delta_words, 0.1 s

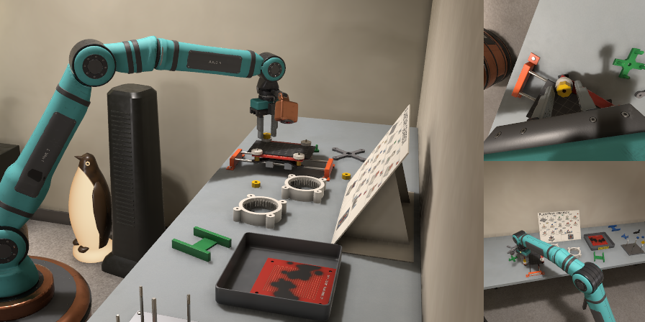R 93 599 1851, 0 100 0, 87 0 50, 40. Base. Camera 687, 1 35 94, 100 -2 0

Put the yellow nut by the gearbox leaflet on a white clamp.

R right 1 up 5 near 1 ccw 3 B500500500
